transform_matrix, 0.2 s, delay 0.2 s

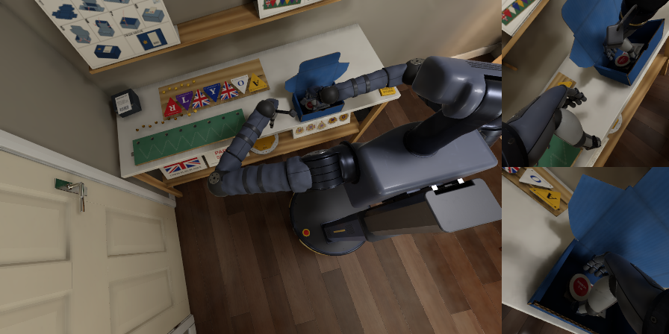R 517 47 799, 0 0 -100, 100 0 0, 70, tips 15 4 124, 22 89 125, 4 89 126, -13 89 122, -27 91 109. L 445 263 888, -4 3 -100, -91 41 5, 80, tips 15 0 125, 21 -94 126, 4 -94 125, -13 -95 122, -27 -95 107. Base. Camera -86 407 1806, 33 2 -94, -24 -97 -10
right matrix: 0.000 1.000 -0.002 0.517 1.000 0.000 0.001 0.047 0.001 -0.002 -1.000 0.799; gripper: 0.070; thumb: 0.015 0.004 0.124; index: 0.022 0.089 0.125; middle: 0.004 0.089 0.126; ring: -0.013 0.089 0.122; little: -0.027 0.091 0.109
left matrix: -0.414 -0.909 -0.043 0.445 -0.910 0.413 0.025 0.263 -0.005 0.050 -0.999 0.888; gripper: 0.080; thumb: 0.015 0.000 0.125; index: 0.021 -0.094 0.126; middle: 0.004 -0.094 0.125; ring: -0.013 -0.095 0.122; little: -0.027 -0.095 0.107
base: 0.000 0.000 0.000

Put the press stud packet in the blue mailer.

right matrix: 0.005 1.000 -0.002 0.502 1.000 -0.005 0.002 0.013 0.002 -0.002 -1.000 0.856; middle: 0.004 0.090 0.126; ring: -0.013 0.090 0.122; little: -0.027 0.092 0.109
left matrix: -0.414 -0.909 -0.043 0.444 -0.910 0.413 0.025 0.263 -0.006 0.049 -0.999 0.888; thumb: 0.014 0.000 0.124; index: 0.021 -0.095 0.126; middle: 0.004 -0.094 0.126; little: -0.027 -0.096 0.106
